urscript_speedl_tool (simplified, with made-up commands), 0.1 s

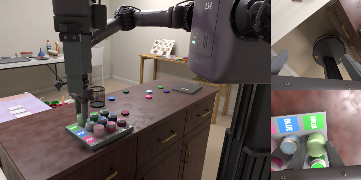R -209 361 736, 0 100 0, -71 0 70, 39. L -91 87 334, 0 100 0, -10 0 100, 110. Base. Camera 429, 1 32 95, 100 -3 0

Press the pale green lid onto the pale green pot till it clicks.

right: speedl(in_tool([-0.002, -0.001, 0.021, 0.00, 0.00, 0.00]), a=5)
right: rq_move(130)
left: speedl(in_tool([0.000, 0.000, 0.000, 0.00, 0.00, 0.00]), a=5)
left: rq_move(0)
set_base([0.000, 0.000, 0.00])
